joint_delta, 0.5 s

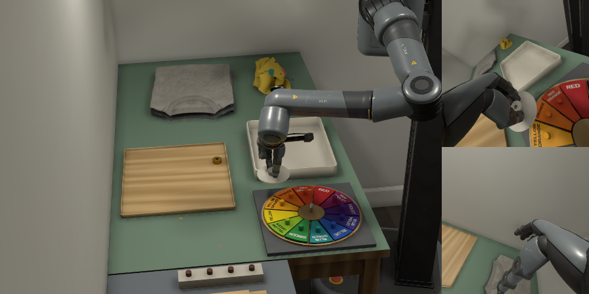R joints 108 33 -67 71 -106 88 -120, 588 92 488, 0 0 -100, 100 0 0, 96, tips 17 -13 122, 29 106 123, 6 107 125, -18 107 121. L joints -34 63 18 117 101 -74 -77, 324 414 104, 1 0 -100, -24 97 0, 21, tips 17 -28 123, 25 -64 124, 6 -66 124, -14 -42 56. Torso joints 716. Base. Camera 129 2055 1189, 17 -83 -52, -98 -18 -3

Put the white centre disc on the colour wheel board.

R500499499498499499499500 L316398650486520478409485t502482495i499508498m500509497r500500500 B500500500
